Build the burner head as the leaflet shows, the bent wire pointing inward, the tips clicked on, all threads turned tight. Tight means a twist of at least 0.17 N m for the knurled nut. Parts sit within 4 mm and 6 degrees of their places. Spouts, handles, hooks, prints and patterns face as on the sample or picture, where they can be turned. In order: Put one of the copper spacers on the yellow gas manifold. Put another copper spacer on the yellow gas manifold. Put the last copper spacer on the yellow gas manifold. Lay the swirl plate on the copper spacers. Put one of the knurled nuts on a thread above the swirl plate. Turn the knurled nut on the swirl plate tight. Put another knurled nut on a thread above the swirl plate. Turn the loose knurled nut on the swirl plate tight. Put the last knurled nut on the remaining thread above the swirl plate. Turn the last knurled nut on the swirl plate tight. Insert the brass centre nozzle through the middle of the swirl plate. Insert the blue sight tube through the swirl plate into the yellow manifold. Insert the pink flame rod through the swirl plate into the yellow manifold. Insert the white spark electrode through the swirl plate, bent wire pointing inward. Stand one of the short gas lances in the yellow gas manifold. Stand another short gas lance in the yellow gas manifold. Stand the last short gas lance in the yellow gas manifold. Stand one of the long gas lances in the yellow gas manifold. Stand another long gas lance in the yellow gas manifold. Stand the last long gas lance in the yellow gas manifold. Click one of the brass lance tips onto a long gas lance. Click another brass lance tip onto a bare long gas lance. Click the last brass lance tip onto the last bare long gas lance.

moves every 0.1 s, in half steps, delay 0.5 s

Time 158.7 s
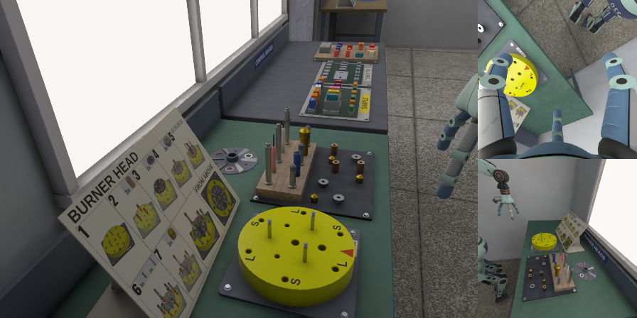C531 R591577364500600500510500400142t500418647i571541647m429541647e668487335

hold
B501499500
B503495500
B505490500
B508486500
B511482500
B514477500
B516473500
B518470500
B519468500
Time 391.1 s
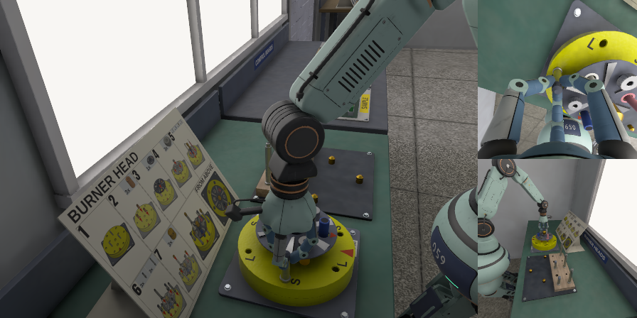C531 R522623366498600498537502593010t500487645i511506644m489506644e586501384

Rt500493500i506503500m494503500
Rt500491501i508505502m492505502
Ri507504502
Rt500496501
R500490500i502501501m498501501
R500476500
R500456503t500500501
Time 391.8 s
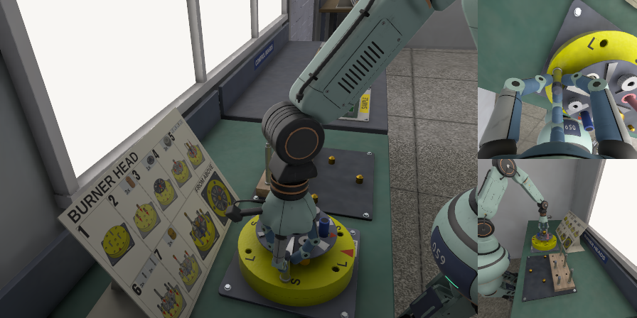C531 R522624366498600498537502593023t500480645i516509644m484509644e586502384

R503438509
R506428527
R511428553
R515438577
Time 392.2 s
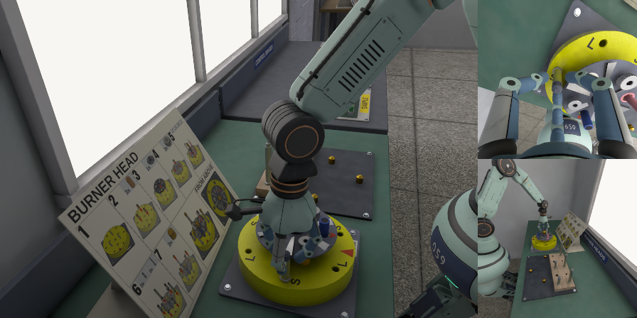C531 R522621366498600498537502593032t500476646i521512646m479512646e587501385

R518454593
R519472600
R518482598501500499500
R519490600
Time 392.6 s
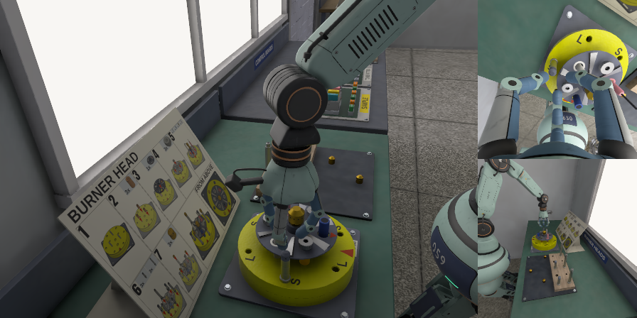C531 R523605374498600498537503593032t500476647i521512646m479512646e596495389

R519494602
R519498602
R519498602503500497500
R519498602
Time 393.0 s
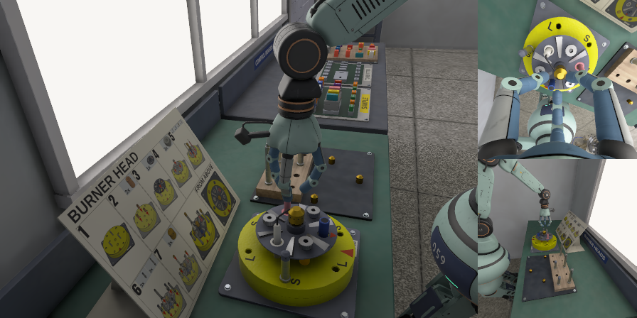C531 R527599393498600498537503593032t500476647i521512646m479512646e604492394

R518500604
R518500604
R519498602
R518500601
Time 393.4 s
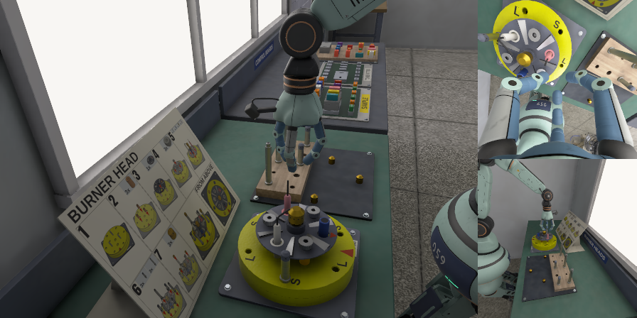C531 R532598416499600498537503593032t500476647i521512646m479512646e606491398

R518506601504500499500
R517514597
R517522594
R514532585
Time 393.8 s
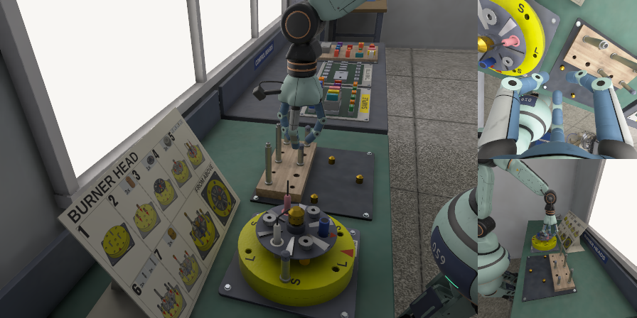C531 R536598438499600498537502593032t500476647i521512646m479512646e605492404

R512546577
R511558561
R509568544
R505562526
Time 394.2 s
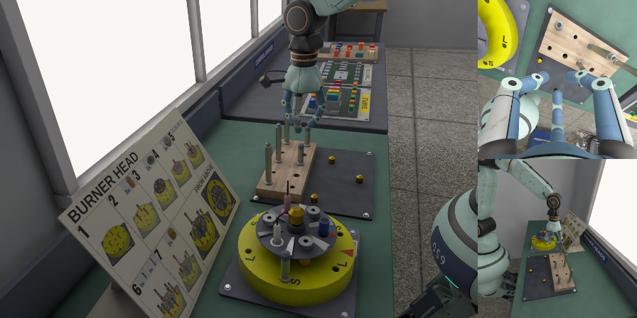C531 R541600460500600499537501593032t500476647i521512646m479512646e601495412

R502546511
R500528503
hold
hold
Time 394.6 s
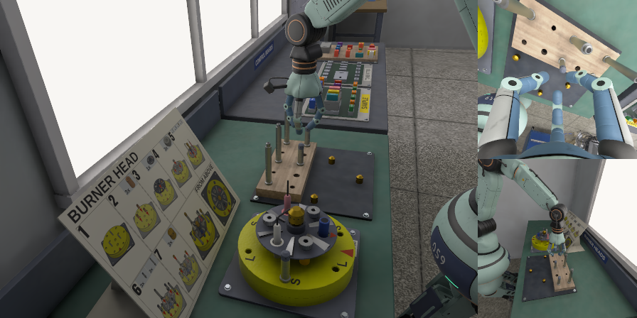C531 R543613474500600499537501593032t500476647i521512646m479512646e594500422

hold
R501508499
R503518500
R501528501
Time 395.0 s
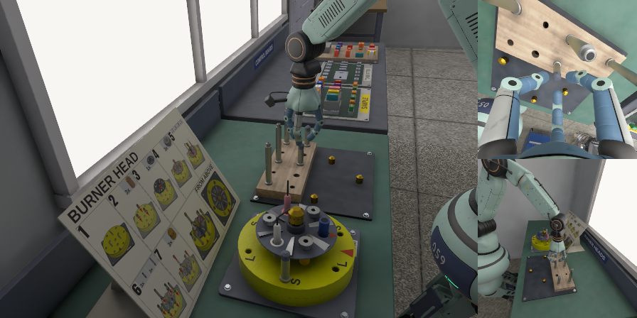C531 R543620475500600500537501593032t500476647i521512646m479512646e592503425

R500534500
R499530499
R501520499
R500510500
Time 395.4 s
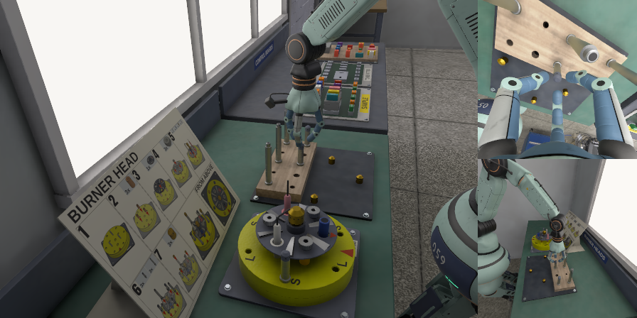C531 R544621475500600500537500593032t500476647i521512646m479512646e591503426

hold
R500500500
hold
Rt500507500i496497501m504498501
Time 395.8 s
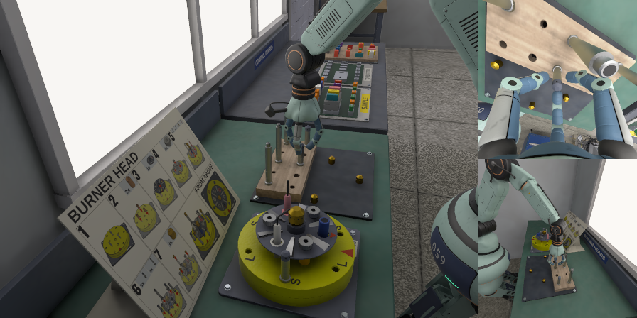C531 R544628475500600500537500593032t500476647i521512646m479512646e589506428

Rt500511500i490495501m509495501
Rt500504499i496498499m504498499
Rt500514493i482490490m518490490
Rt500504498i494497497m505497497
Rt500515494i483490491m516490491
Rt500523487i472484480m527484481
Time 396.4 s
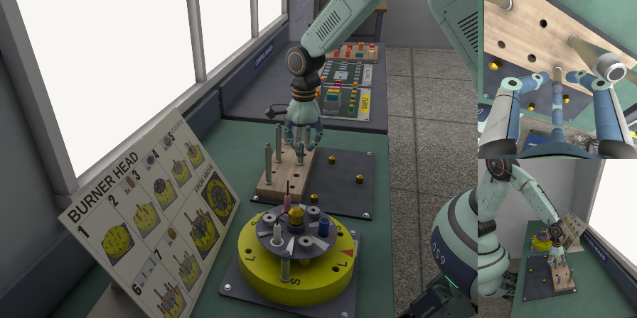C531 R544628475500600500537500593028t500479647i520511647m481511647e589506428

Rt500528481i466481471m533481472
R500496500t500527482m532481473
R500484500t500526483i469482474m530482475
R500470500t500525484m529482476
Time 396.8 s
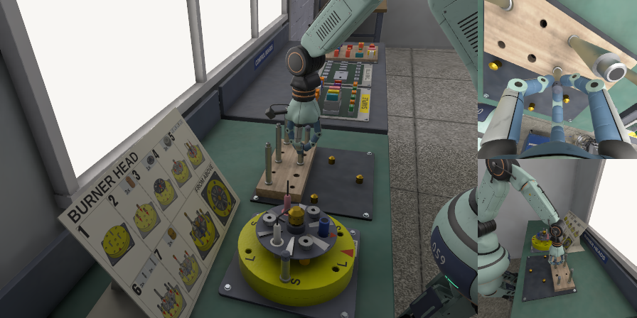C531 R544628475500600500537500593012t500486645i512507645m488507644e589506428

R500458500t500524484i470483475
R501448499t500524485m528483477
R503436486i470483476
R505430470
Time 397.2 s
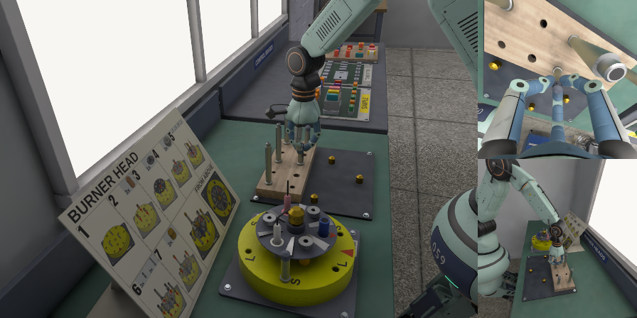C531 R544627475500600500537500593009t500488645i511506645m490507644e589505428

R508442441m527483478
R511460415
R513480400
R515494399
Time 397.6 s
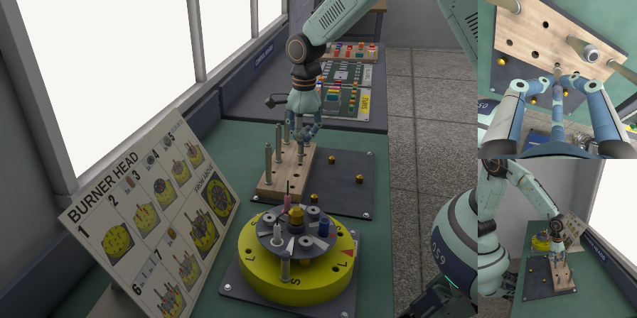C531 R544617475499600500537500593009t500488645i511506645m490507644e594501423

R515500399t500523485i471484476
R516500397
R513500394
R513500397
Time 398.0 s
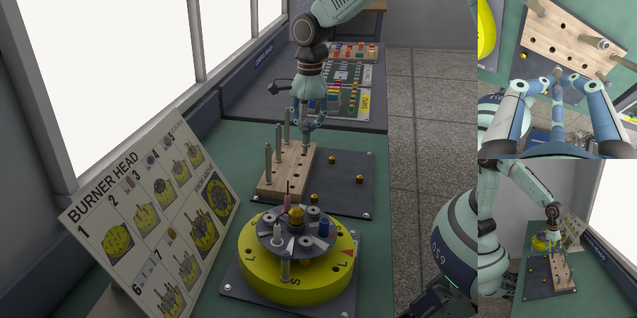C531 R546606460499600500537500593009t500488645i511506645m490507644e602494411

R515500399
R515500399
R515500396
R513504400
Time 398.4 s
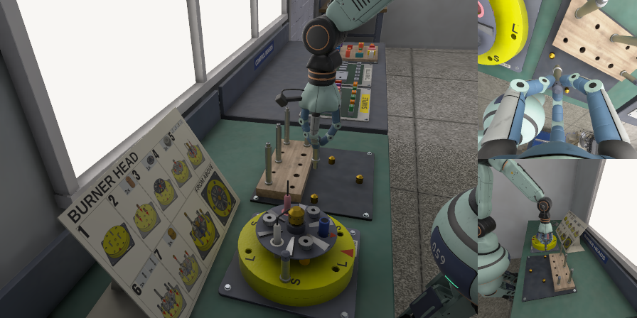C531 R549606437500600501537500593009t500488645i511506645m490507644e611490401

R510516408
R508530427
R504534452
R501530480
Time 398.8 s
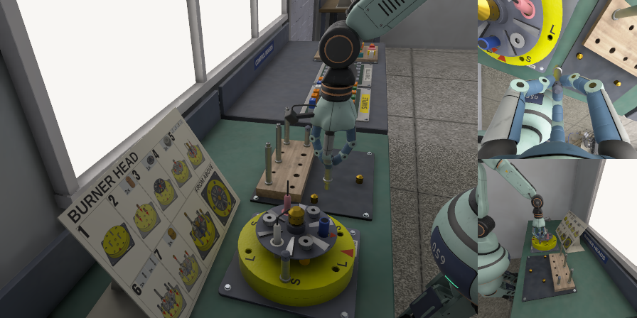C531 R551606415500600501537499593009t500488645i511506645m490507644e619488395

R500518494
hold
hold
hold
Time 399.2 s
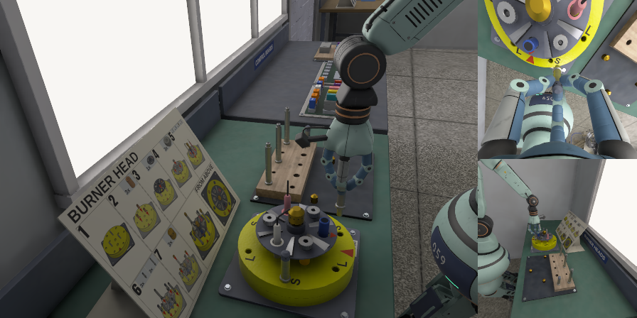C531 R554611396500600501537499593009t500488645i511506645m490507644e618488394

R499504501499500501500
R499510501
R500516500499502501500
R501518499
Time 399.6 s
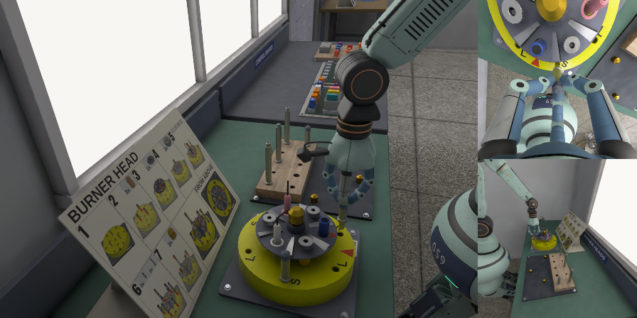C531 R554613395500600500537500593009t500488645i511506645m490507644e616488394

R500520500
R500522500
R500524500
R500526500
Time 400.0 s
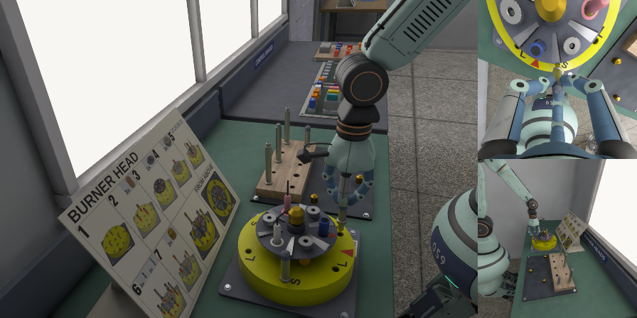C531 R554615395499600499537501593009t500488645i511506645m490507644e615489394

R500526500t500524485i470484476
R500522500i470484475m528482477
R500510500
R500502500
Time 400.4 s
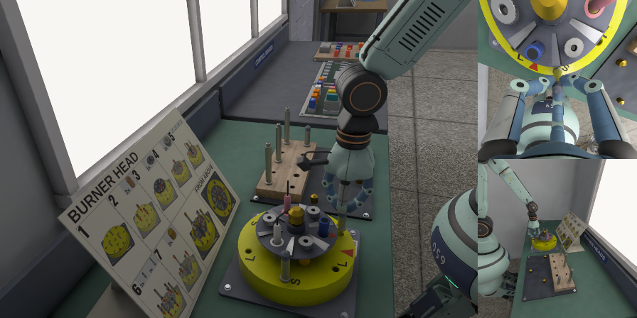C531 R554620395499600499538501593009t500488645i511506645m490507644e611490394

hold
hold
Rt500513493i483491489m515490490
Rt500499500i499500500m501500500
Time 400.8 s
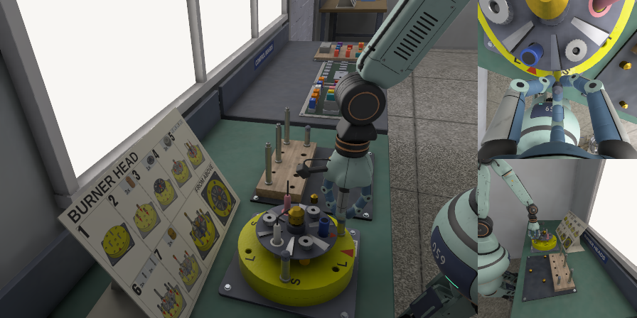C531 R554623395499600499538501593009t500488645i511506644m489507644e608491394

Rt500498500i502501500m498501500
Rt500496500i503502500m497502500
Rt500492500i507504500m493504500
Rt500490501i509505501m491505501
Rt500493501m492504502
Ri504502501m496502502
R500490500
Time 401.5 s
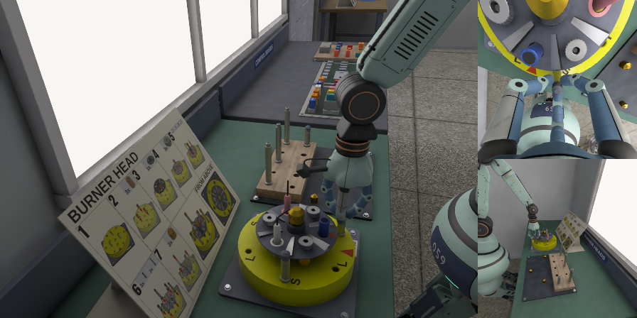C531 R554623395499600499538501593014t500485645i513508645m487508644e608491394

R500476500
R501456507i500500501
R501438521
R500438547
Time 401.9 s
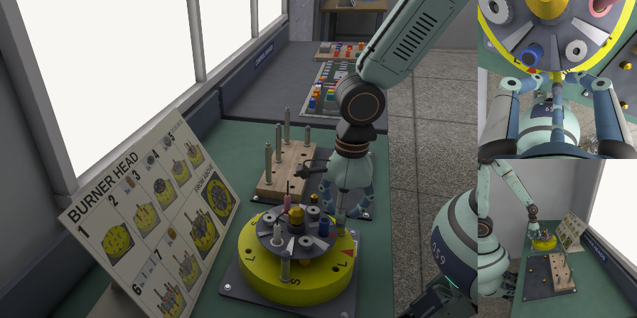C531 R554623395499600499538501593032t500476646i521512646m479512646e608491394

R499460578
R497480602
R497494607501500499500
R498502609
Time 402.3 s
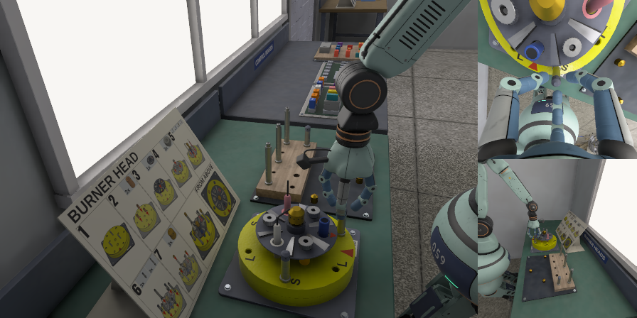C531 R554614397499600499538502593033t500476646i521512647m479513647e616488395

R497504610
R497504610
R497504610
R497504610504500499500
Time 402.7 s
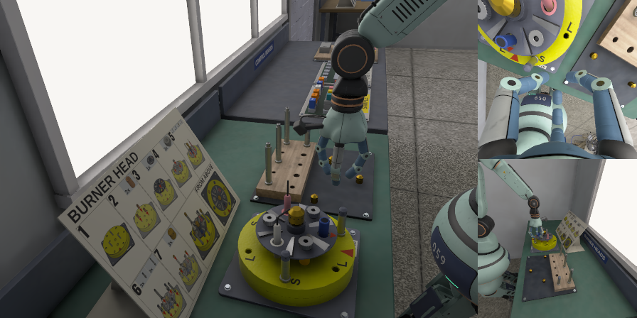C531 R554608417499600498538502593033t500476646i521512647m479513647e617488396

R498504612
R497504610
R497504610501500499500
R498504609
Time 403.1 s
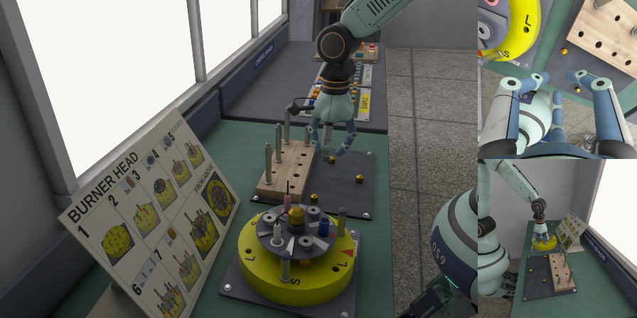C531 R553609441499600498538502593033t500476646i521512647m479513647e610490403

R498504609
R497504610
R497506607
R496516597
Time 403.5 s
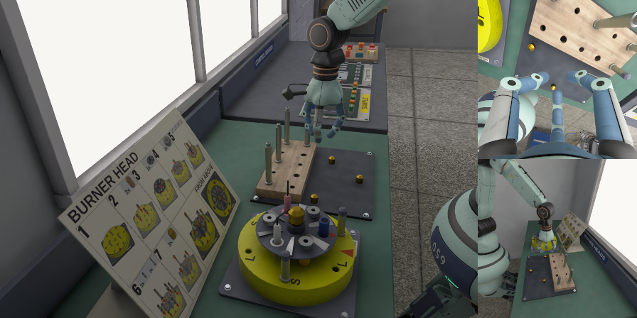C531 R553609465499600499538501593033t500476646i521512647m479513647e603495415

R497534585
R498542559503500500500
R499540528
R500528508
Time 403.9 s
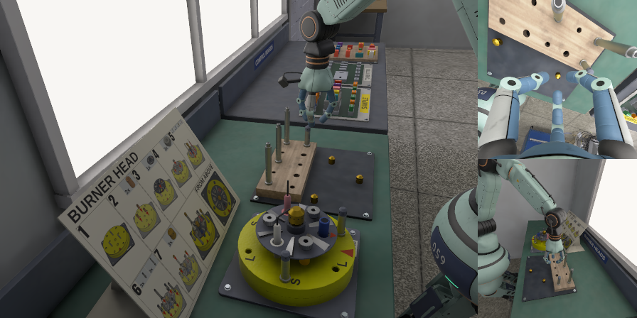C531 R553610489500600499538501593033t500476646i521512647m479513647e597502429

R499512501
hold
hold
hold
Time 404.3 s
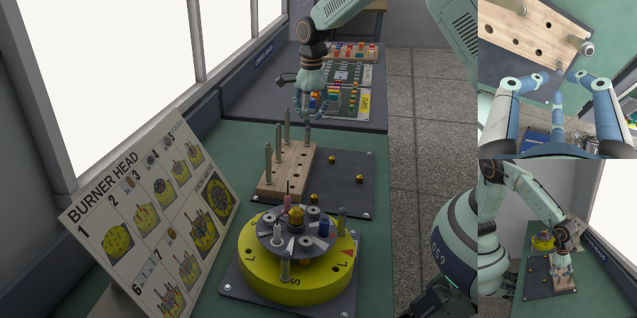C531 R553618503500600499538501593033t500476646i521512647m479513647e593509440

R501508499
R501520499
R500530500
R500534500
R500530500
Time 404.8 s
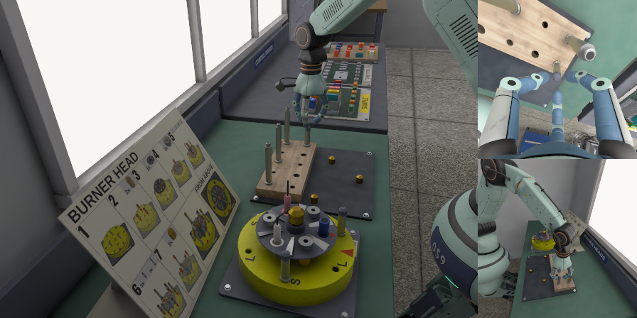C531 R553620503500600500538500593033t500476646i521512647m479513647e593510440

R500522500
hold
R500502500
hold
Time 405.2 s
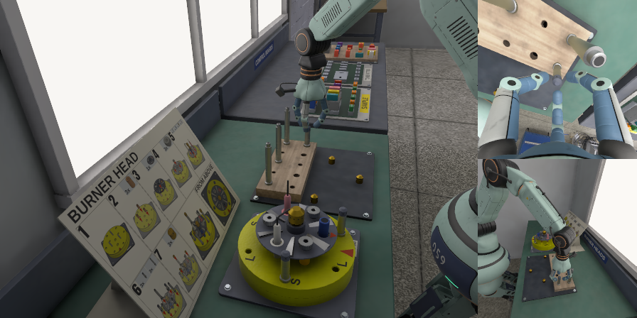C531 R553625503500600500538500593033t500476646i521512647m479513647e592512442

hold
Rt500511501i490494500m510494500
Rt500506498i490494496m509494496
Rt500503500i496498500m504498500
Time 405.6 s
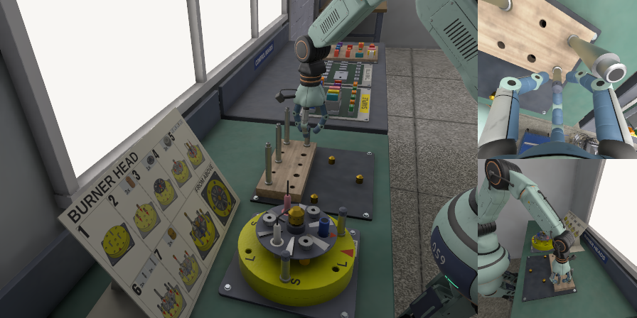C531 R553628503500600500538500593033t500476646i521512647m479513647e591513443

Rt500504500i496498500m504498500
Rt500512496i487493494m512493494
Rt500503500i497498500m502498500
Rt500505497i492495495m508495496
Rt500514492i482489487m518489488
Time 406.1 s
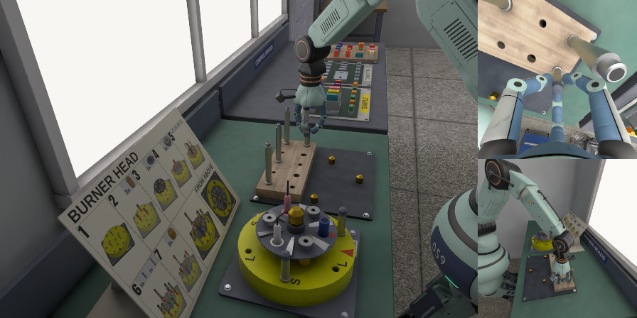C531 R553628503500600500538500593016t500482645i513508645m486508645e591513443

Rt500522486i473484478m527484479
Rt500522487
R500490500t500523486i472484478m528484478
R500476500t500524484i470483475m529483475
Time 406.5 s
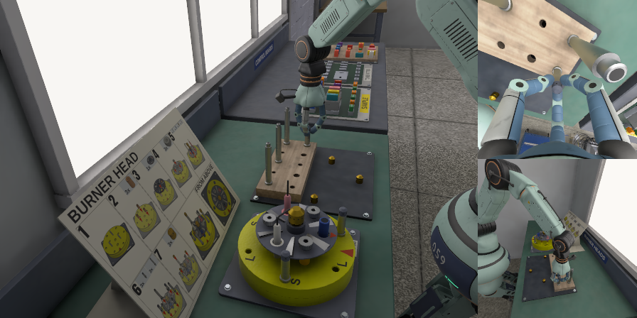C531 R553628503500600500538500593013t500485646i512507646m488507646e591513443

R499462499t500525484
R500450497t500524484
R494446481i469483474m529482475
R480446453t500525484
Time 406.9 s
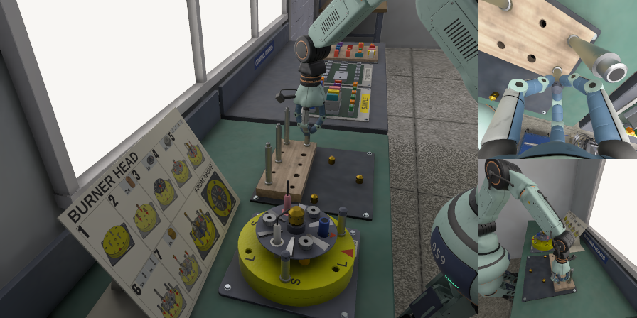C531 R553628503500600500538500593009t500487645i511506645m489506645e591513443

R470454424m530482474
R463466408
R459478401
R458486400
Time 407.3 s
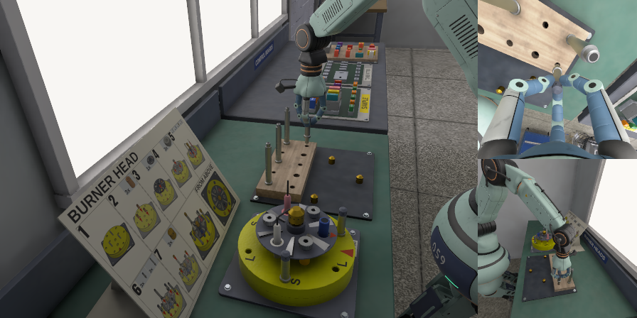C531 R552618501499600500538500593009t500487645i511506645m490506645e594509439

R459490401
R458492400
R458492397
R459492401
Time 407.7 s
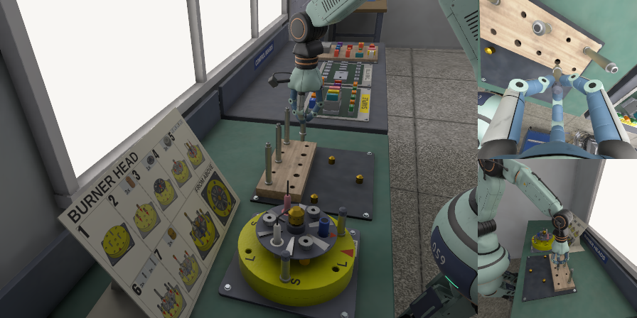C531 R544610483500600501537500593009t500487645i511506645m490506645e594502426

R458494400
R459494401
R459494401
R461496403
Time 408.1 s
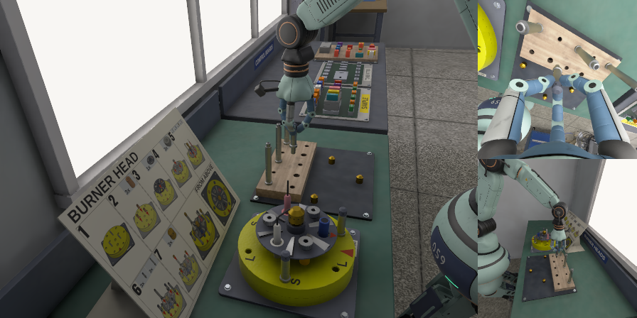C531 R535608461500600501538499593009t500487645i511506645m490506645e594498416

R458500402
R459504404
R463512411
R466522417
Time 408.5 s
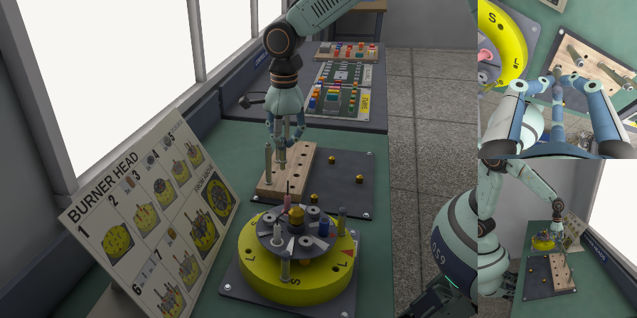C531 R526607439500600501538499593009t500487645i511506645m490506645e594497408

R474528437
R484528466
R493522487
hold
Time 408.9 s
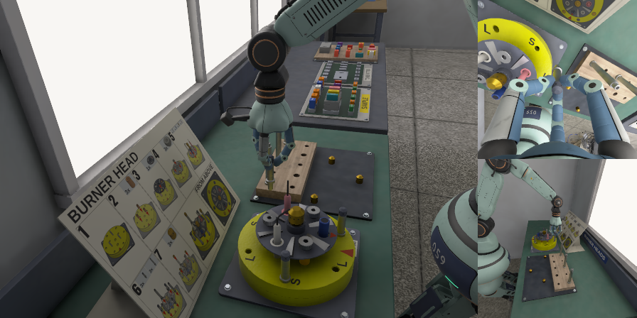C531 R517608418500600501538499593009t500487645i511506645m490506645e590499402

R500502500
R500500500
hold
R500502500
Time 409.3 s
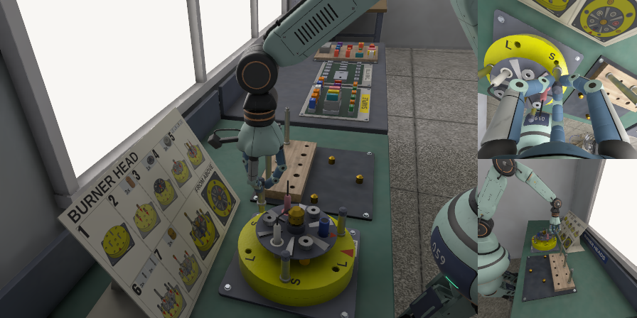C531 R513613409500600500538499593009t500487645i511506645m490506645e585502399

R500506500497498500500
R500512500
R501514501
R500514500
R500516500
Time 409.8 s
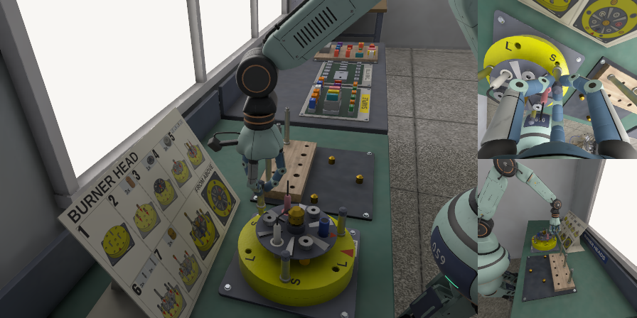C531 R513614409500600500538500593009t500487645i511506645m490506645e585502399

R500518500
R500522500i469484474m529481474
R500522500
R500522500
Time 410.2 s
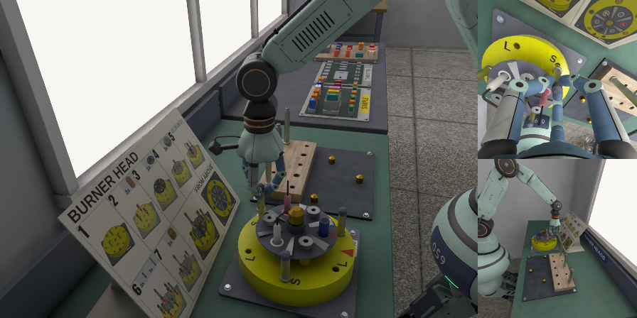C531 R513617409500600499537501593009t500487645i511506645m490506645e583503400

R500520500
R500518500
hold
R500504500
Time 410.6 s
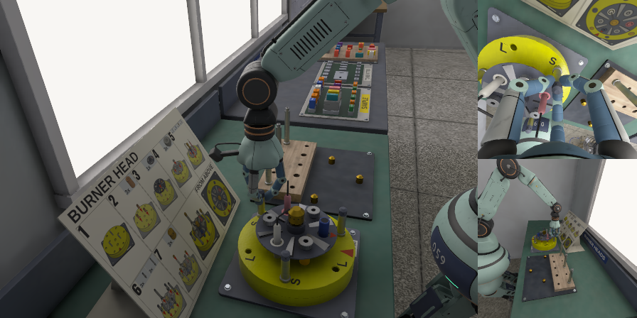C531 R513621409500600499537501593009t500487645i510506645m490506645e581504400

Rt500525483i468483473m530481473
R500504500
hold
hold
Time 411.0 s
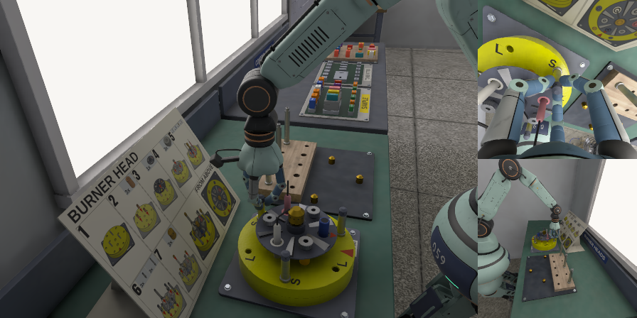C531 R513623409500600499537501593009t500487645i510506644m490506644e580505400

Rt500514493i482490489m517489489
Rt500500501i499500500m501500500
Rt500498500i502501500m498501500
Rt500496500i503502500m497502500
Rt500492500i507504500m493504500
Rt500490501i509505501m491505501
Rt500493501
Rm496502501
R500492500i501501501
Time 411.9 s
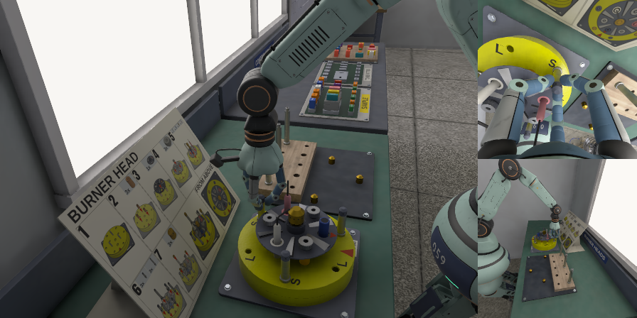C531 R513623409500600499537501593013t500485645i512507645m488507645e580505400

R500478500i500500501
R501460504m500500501
R502444514
R506440536
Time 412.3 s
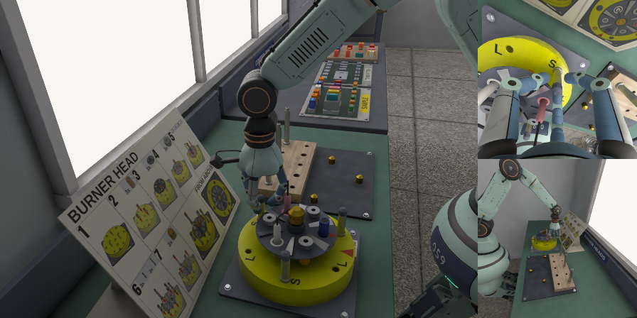C531 R513624409500600499537501593032t500476646i520512646m480512646e580505400

R508446564
R511456585
R513468595
R514476597
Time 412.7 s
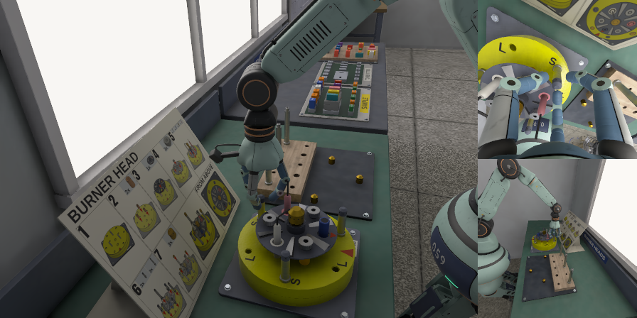C531 R513618409500600499537501593033t500476646i521512647m479512646e584502400

R513480595503500500500
R513488592
R511498585
R508508564
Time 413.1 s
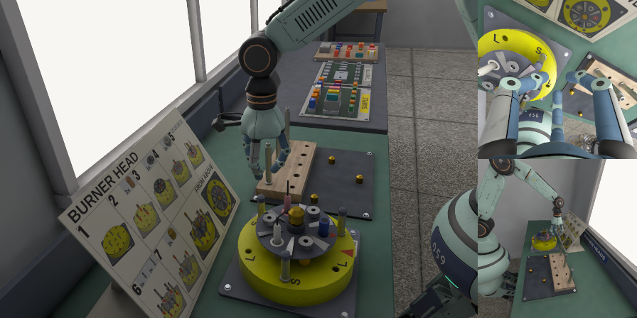C531 R515607424500600499537501593033t500476646i521512647m479512647e589500405

R504514540
R502516517
hold
R500502500
